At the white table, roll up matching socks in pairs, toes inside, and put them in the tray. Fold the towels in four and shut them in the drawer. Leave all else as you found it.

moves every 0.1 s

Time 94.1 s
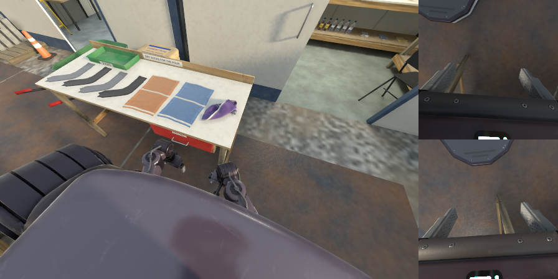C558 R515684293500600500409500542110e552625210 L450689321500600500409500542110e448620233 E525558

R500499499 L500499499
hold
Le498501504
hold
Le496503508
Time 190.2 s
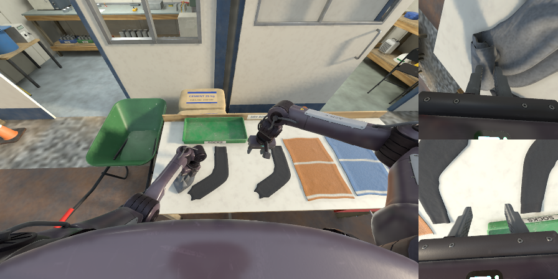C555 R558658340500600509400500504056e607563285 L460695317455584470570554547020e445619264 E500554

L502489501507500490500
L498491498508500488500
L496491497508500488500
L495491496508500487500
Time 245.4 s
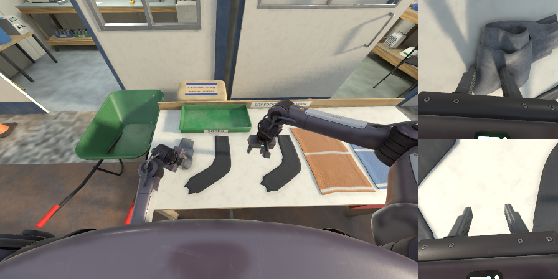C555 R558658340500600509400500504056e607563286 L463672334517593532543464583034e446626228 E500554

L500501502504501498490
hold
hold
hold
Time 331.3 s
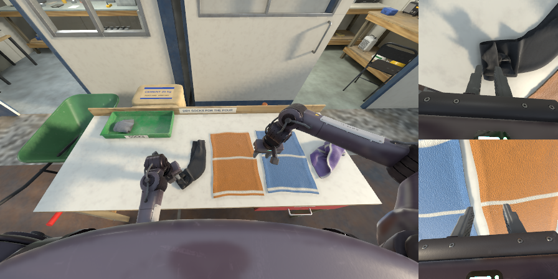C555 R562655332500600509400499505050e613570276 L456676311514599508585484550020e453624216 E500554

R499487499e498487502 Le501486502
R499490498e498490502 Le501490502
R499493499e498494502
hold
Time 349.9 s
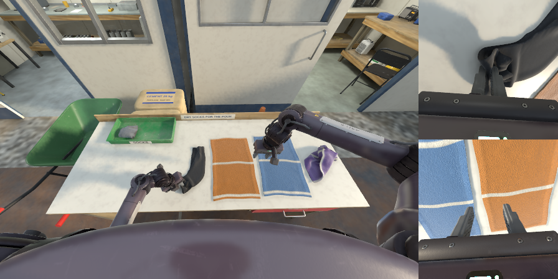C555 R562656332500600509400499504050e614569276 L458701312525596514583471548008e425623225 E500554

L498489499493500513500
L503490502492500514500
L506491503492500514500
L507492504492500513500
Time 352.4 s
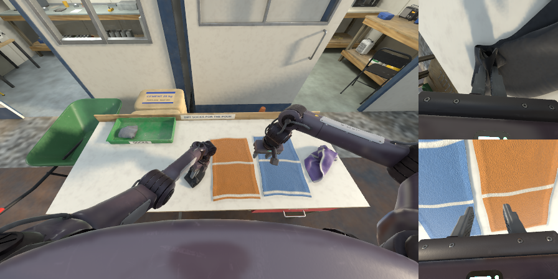C555 R562656332500600509400499504050e613569276 L474700323456581462561558553008e457609279 E500554

hold
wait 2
L499499497500500500512
hold
hold
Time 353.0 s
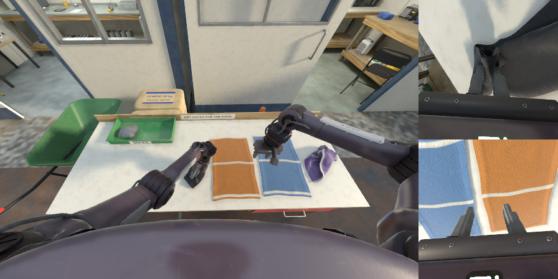C555 R562656332500600509400499504050e613569276 L474700323456581462561558553019e457609279 E500554

hold
hold
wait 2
L500495500502500498500
L502492501503500496500
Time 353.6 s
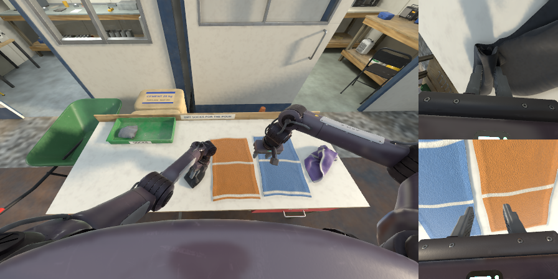C555 R562656332500600509400499504050e613569276 L474699323458583463563556554020e456610278 E500554

L503488503505499495500
L504484504506499493500
L503485503508500491500
L501487501509501490500
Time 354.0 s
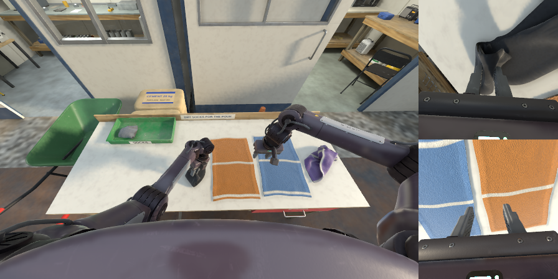C555 R562656332500600509400499504050e613569276 L476693325468591472568542560020e452616269 E500554

L498489498509501490500
L496492496509501489500
L496493496510501488500
L496493496510502488500
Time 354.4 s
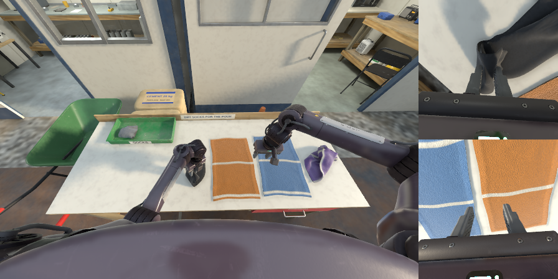C555 R562656332500600509400499504050e613569276 L475690324484598487575521563020e447623256 E500554

L495494495510502488500
L493496493510502488500
L491498492509502488500
L490500492509502488500
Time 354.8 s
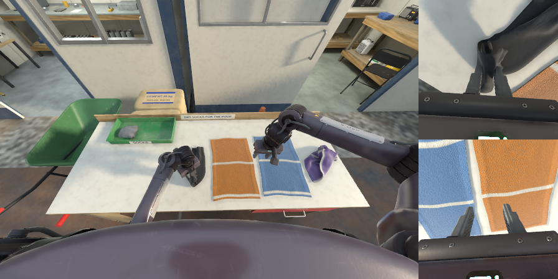C555 R562656332500600509400499504050e613569276 L472688322502600501579497562020e441626243 E500554

L490501492510502488500e487502472
L490502491510502488500e488500472
L490501491509502488500
L491500492509502489500
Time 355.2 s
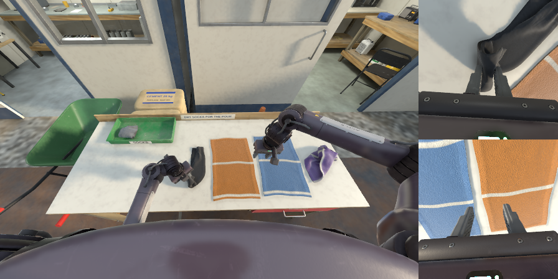C555 R562656332500600509400499504050e613569276 L468689319521597515578474557020e436626230 E500554

L492500493507502491500
L494500495504501494500
L497500498502500497500
hold
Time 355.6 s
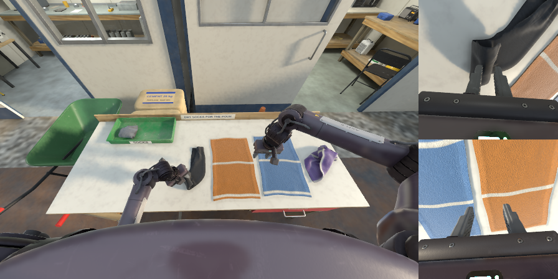C555 R562656332500600509400499504050e614569276 L467689317528594520576465554020e433625224 E500554

hold
hold
hold
hold
hold
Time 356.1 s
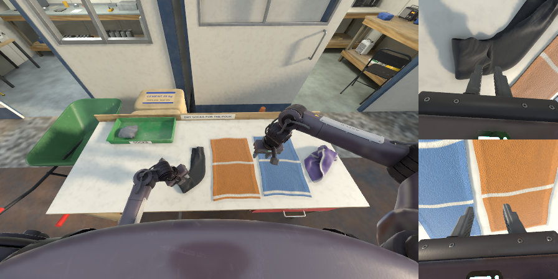C555 R562656332500600509400499504050e613569276 L466689317528594520576465555020e433625224 E500554

L500501499
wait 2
L499499499
L499499499500500500523
L497501497499500501500
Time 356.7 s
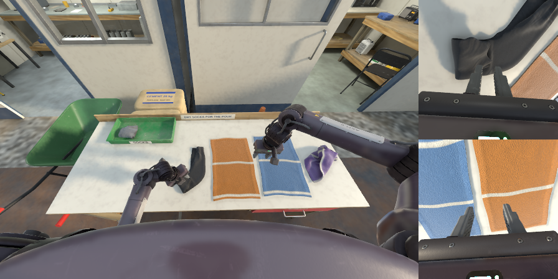C555 R562656332500600509400499504050e613569276 L466689317528594520576466555020e433625224 E500554

L494504495498499503500
L491506494497499504500
L489508492497498504500
L489509491496498505500
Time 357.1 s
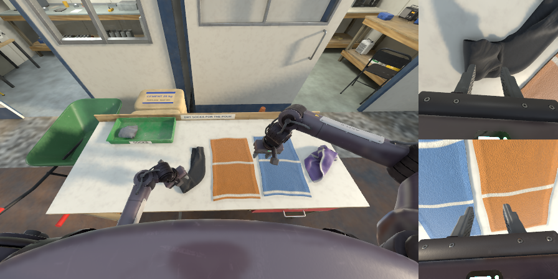C555 R562656332500600509400499504050e613569276 L463692314522596516577473558043e431625224 E500554

L489509490496498506500
L488508492496498506500
L489509492496498505500
L492510494497498503500
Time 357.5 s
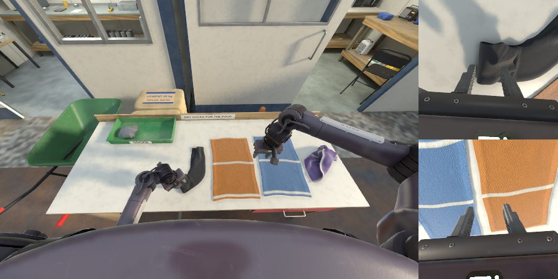C555 R562656332500600509400499504050e613569276 L458697311513599511577483562043e429624224 E500554

L495511496498499502500
L498513498
L500513500
L501511500
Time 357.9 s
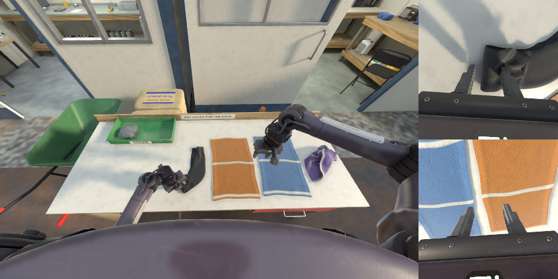C555 R562656332500600509400499504050e613569276 L458702311512599509577485562042e426624226 E500554

L501507500
L500503499
hold
hold
hold
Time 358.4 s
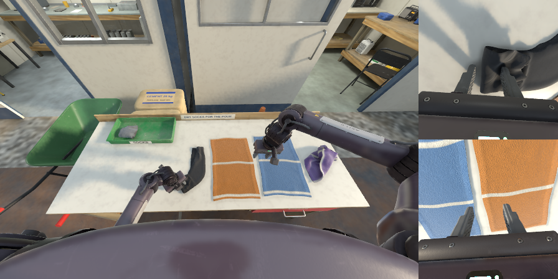C555 R562656332500600509400499504050e613569276 L458704311512599509577485562042e425624227 E500554

L501501500501500500489
L502501501502499499500
L502501500502499498500
L502501500501500498500
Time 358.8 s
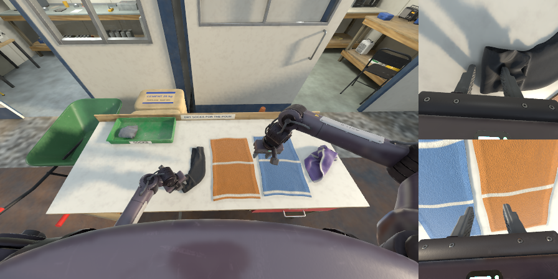C555 R562656332500600509400499504050e613569277 L458704312514598512576482563043e424624226 E500554

hold
hold
hold
hold
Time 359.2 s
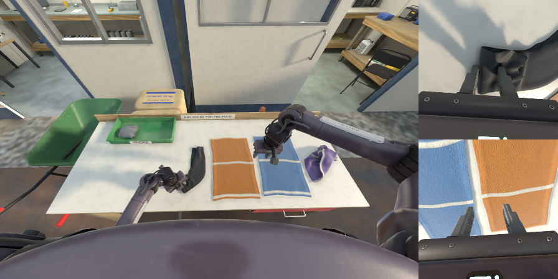C555 R562656332500600509400499504050e613569277 L459704312514598512576481562032e424624226 E500554

hold
hold
L499501498500500500500
L499501499501500499490
L500501499502500498500
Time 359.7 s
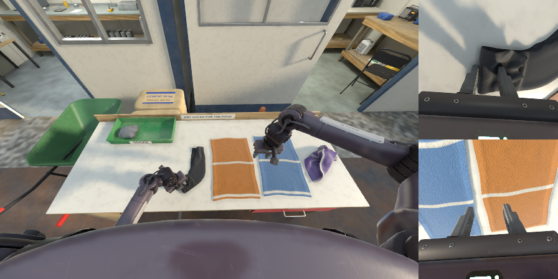C555 R562656332500600509400499504050e613569277 L459704312515598513576480562032e424623226 E500554

L500501499502500497500
L500501499502500497500
L500501499502500497500e503500498
hold
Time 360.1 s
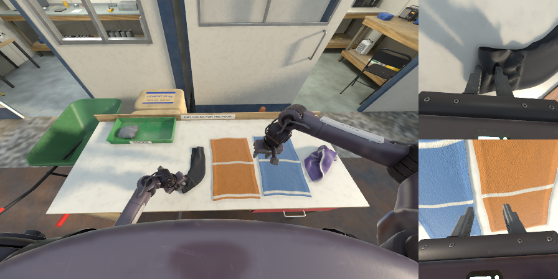C555 R562656332500600509400499505050e613569277 L459704312519597516575475561022e424623224 E500554

L500501499
hold
hold
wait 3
L499501499501500499490
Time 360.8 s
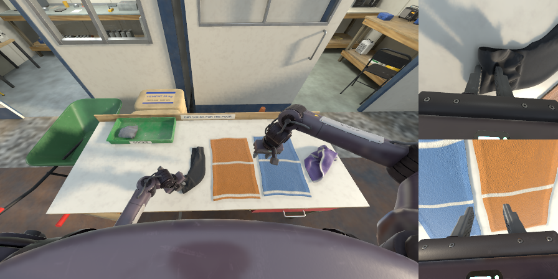C555 R562656332500600509400499504050e613569277 L459704312520597517575474561022e424623224 E500554

L500501500502500497490
L500501500503500496490
L501501500503500496500
hold
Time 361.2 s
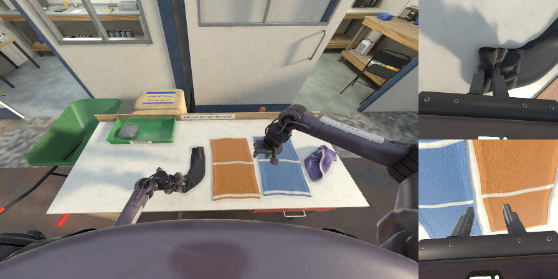C555 R562656332500600509400499505050e613569277 L460704313525595521573467560012e424623223 E500554

hold
L499501499500500500500
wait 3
L499501499500500500494
L499501499500500500494
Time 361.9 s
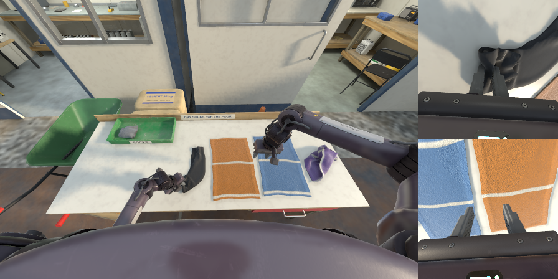C555 R562656332500600509400499504050e613569277 L460704313526594521573467560012e423623222 E500554

L499501499500500500494
hold
hold
L499502498
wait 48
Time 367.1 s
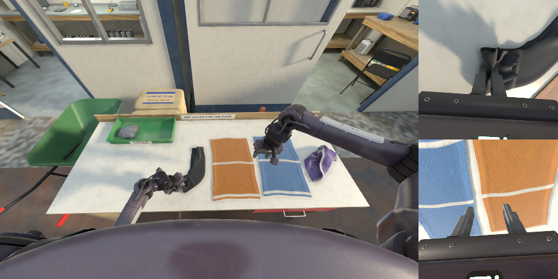C555 R562656332500600509400499504050e613569277 L460704313526594521573466559007e423623222 E500554

L499499499498500502500
L499495499497500503500
L500490499496500504500
L501487500495499505500
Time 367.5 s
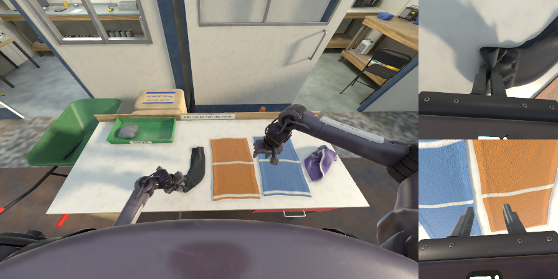C555 R562656332500600509400499504050e613569276 L460701313522596518574472561007e424623223 E500554

L503487502494499507500
L504488502493498509500
L504488503491497510500
L504489504490497511500
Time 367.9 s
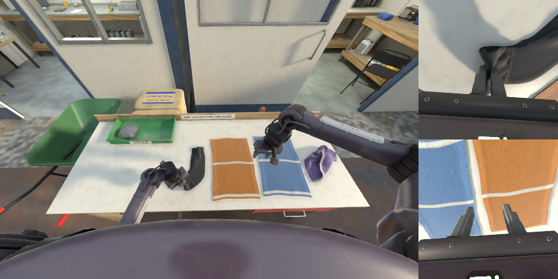C555 R562656332500600509400499504050e613569276 L462696314509599508575488565007e430625229 E500554

L505490504490497511500
L506490503490497511500
L506492504490496511500
L506496506490495510500
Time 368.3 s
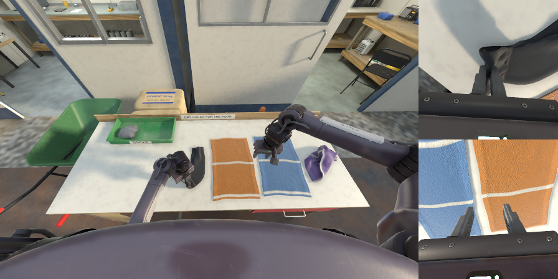C555 R562656332500600509400499504050e613569276 L464692316493599492571511569007e439626239 E500554

L507498507490494509500
L508498507490494509500
L508499507490494509500
L507499508491494509500
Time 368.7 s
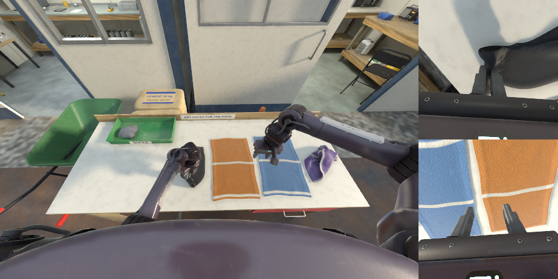C555 R562656332500600509400499504050e613569276 L468692319480595476562531572007e446624253 E500554

L506501508492494507500
L506503508493494505500
L506504509494494504500
L506505509495494504500
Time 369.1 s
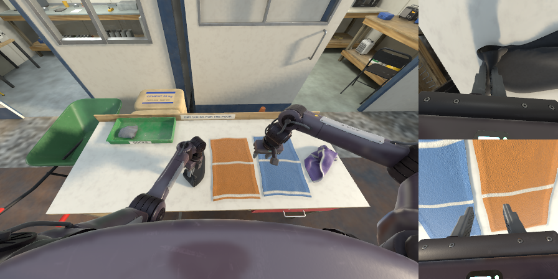C555 R562656332500600509400499504050e613569276 L471693324474589463552545573007e451618266 E500554

L505506509496494503500
L504506509497494502500
L504507509498495501500
L503509508500497501500
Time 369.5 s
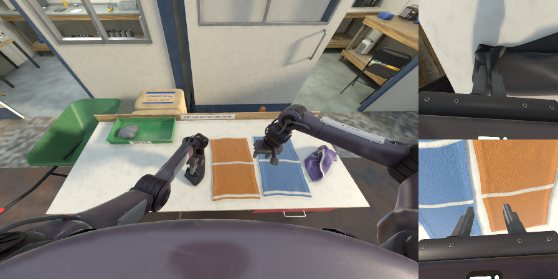C555 R562656332500600509400499504050e613569276 L473697328475586456544551574007e454610278 E500554

L502508506501497500500
L501505503
L500501501
hold
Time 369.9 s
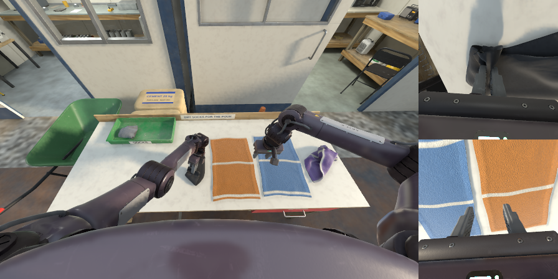C555 R562656332500600509400499504050e613569276 L474699331476586456541551576007e457604285 E500554

hold
hold
hold
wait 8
L498499496501499499500
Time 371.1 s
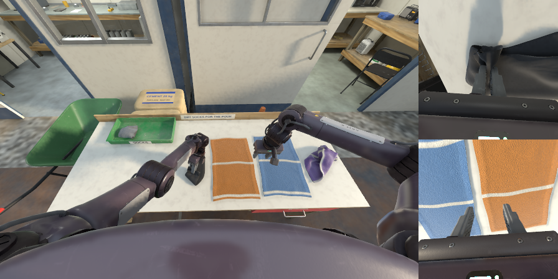C555 R562656332500600509400499504050e613569276 L474699331476586456542550576007e457604285 E500554

L498499495502499499500
hold
hold
L498499498
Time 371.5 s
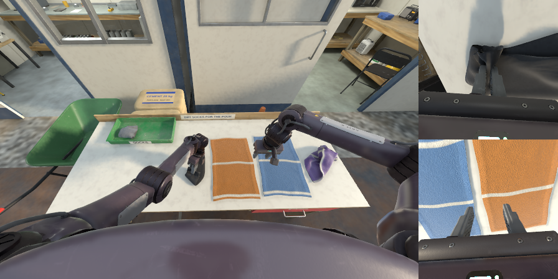C555 R562656332500600509400499504050e613569276 L474700330477587457541549577007e456607282 E500554

hold
L499498498500500500513
hold
hold
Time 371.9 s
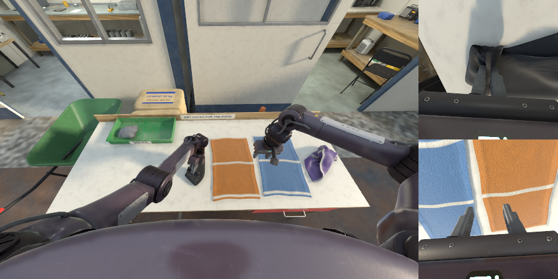C555 R562656332500600509400499504050e613569276 L474700330477587457541549577015e455607282 E500554

hold
hold
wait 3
L498497497
hold
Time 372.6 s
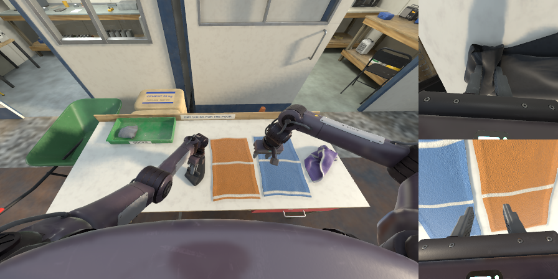C555 R562656332500600509400499504050e613569276 L474699330477587457541549577020e455607282 E500554

hold
hold
L500495500502500499500
L501491502503500498500
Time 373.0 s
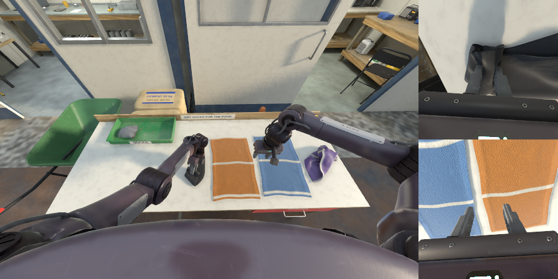C555 R562656332500600509400499504050e613569276 L474699330477588458542548577020e455609280 E500554

L502486504505501497500
L503483504507501496500
L501484501509501494500
L499487498511502493500
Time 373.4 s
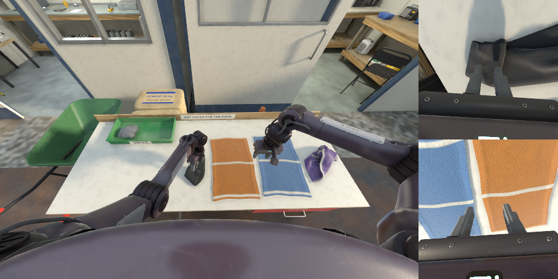C555 R562656332500600509400499504050e613569276 L476692332482593468545537581020e452615271 E500554

L498489495513503493500
L498490494514503492500
L496492492514504491500
L495494491513504491500
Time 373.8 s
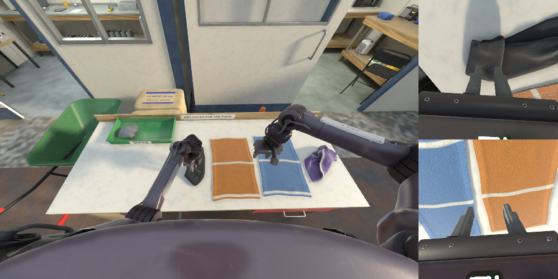C555 R562656332500600509400499504050e613569276 L475688330493599488553513584020e447623255 E500554

L492497488512504492500
L490499486512505492500
L489501485512505491500
L489501484511505491500
